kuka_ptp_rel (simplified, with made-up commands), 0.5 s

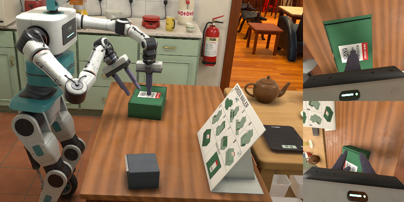R joints 56 28 -60 125 33 -108 -19, 483 -104 953, 59 -1 -81, -81 2 -59, 50. L joints 86 9 -91 67 85 -85 -34, 547 30 891, 5 0 -100, 100 -2 5, 0. Torso joints 364. Base. Camera 722 -1664 1614, -9 91 -41, 99 12 5

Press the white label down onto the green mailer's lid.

R: PTP_REL {A1 7.73, A2 8.06, A3 0.95, A4 -4.77, A5 18.01, A6 3.39, A7 -3.14}
R: GRIP(70.3)
L: PTP_REL {A1 1.25, A2 2.78, A3 0.73, A4 7.54, A5 0.48, A6 -1.64, A7 4.62}
